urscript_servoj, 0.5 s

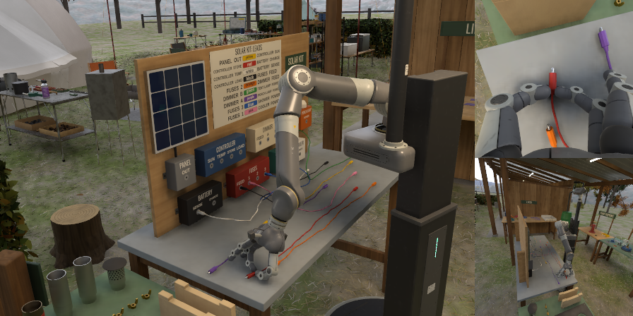R joints -64 70 32 100 71 -37 15, 88 632 8, 13 42 -90, 99 -5 12, 6, tips 0 -18 158, 30 99 175, 0 12 160, -30 113 166. Torso joints 896. Base. Camera -923 1364 851, 78 -53 -33, -57 -82 -4
servoj([-1.1240, 1.2283, 0.5571, 1.7409, 1.2396, -0.6491, 0.2664])
rq_move(245)
set_thumb([0.000, -0.018, 0.158])
set_index([0.030, 0.099, 0.175])
set_middle([0.000, 0.012, 0.160])
set_ring([-0.030, 0.113, 0.166])
set_torso([0.896])
set_base([0.000, 0.000, 0.0000])

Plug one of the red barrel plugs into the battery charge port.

servoj([-1.1136, 1.1979, 0.5632, 1.7655, 1.2478, -0.6362, 0.2600])
rq_move(255)
set_thumb([0.000, -0.004, 0.149])
set_index([0.030, 0.094, 0.176])
set_middle([0.000, -0.008, 0.147])
set_ring([-0.030, 0.105, 0.171])
set_base([0.000, 0.000, 0.0004])
